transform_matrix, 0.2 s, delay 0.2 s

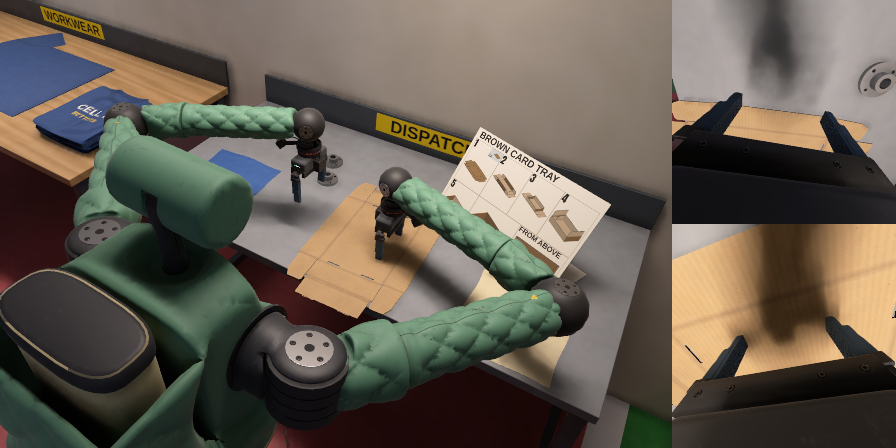R 711 -68 15, 0 0 -100, -100 -3 0, 110. L 700 198 104, 0 0 -100, 100 0 0, 110. Base. Camera -316 -544 1054, 64 41 -65, 55 -83 2
right matrix: 0.032 -0.999 0.000 0.711 -0.999 -0.032 -0.001 -0.068 0.001 0.000 -1.000 0.015; gripper: 0.110
left matrix: -0.001 1.000 0.002 0.700 1.000 0.001 -0.001 0.198 -0.001 0.002 -1.000 0.104; gripper: 0.110
base: 0.000 0.000 0.000

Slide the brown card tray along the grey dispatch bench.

right matrix: 0.001 -1.000 -0.001 0.701 -1.000 -0.001 0.000 -0.054 0.000 0.001 -1.000 0.012
left matrix: -0.001 1.000 0.001 0.701 1.000 0.001 0.000 0.198 0.000 0.001 -1.000 0.104
